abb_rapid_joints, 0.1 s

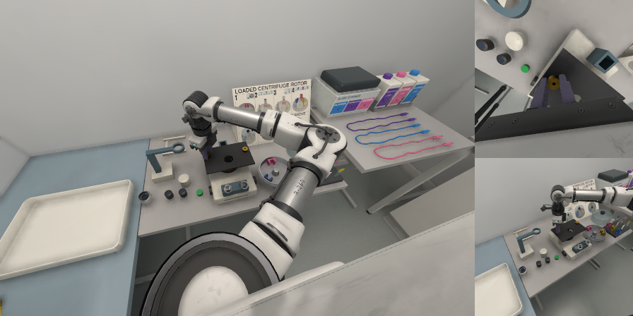R joints 61 92 -88 112 -88 92 4, 701 -38 939, 0 0 -100, 73 -68 0, 22. Torso joints 659. Base. Head -17 50. Camera 243 -23 1445, 61 -19 -77, -30 -95 0
MoveAbsJ [60.5,91.8,-87.8,111.6,-87.5,91.5,3.9], vmax, fine, tool0;
g_MoveTo 22.3;
Set_torso [658.6];
Set_base [0.0,0.0,0.0];
Set_head [-17.3,50.4];

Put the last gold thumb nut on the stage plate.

MoveAbsJ [60.5,91.6,-88.0,111.6,-87.8,91.3,3.9], vmax, fine, tool0;
g_MoveTo 0.3;
Set_base [0.1,-0.1,0.0];
Set_head [-17.2,50.4];
